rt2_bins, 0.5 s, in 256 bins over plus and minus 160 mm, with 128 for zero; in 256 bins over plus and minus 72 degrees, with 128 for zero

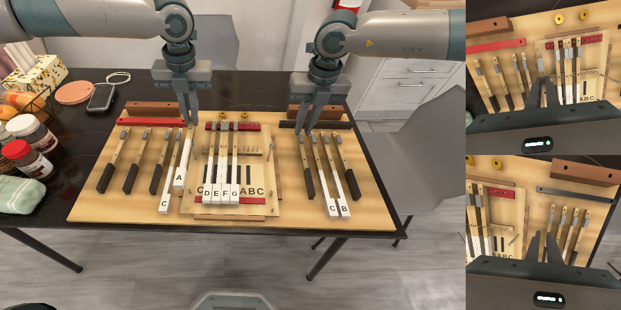R 588 -179 116, 0 1 -100, 1 -100 -1, 16. L 591 134 140, 0 1 -100, 1 -100 -1, 11. Base. Head 2 51. Camera 132 3 564, 62 2 -78, 4 -100 0

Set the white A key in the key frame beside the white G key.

0 124 67 100 128 128 128 222 133 43 115 128 128 128 254 128 128 128 128 128
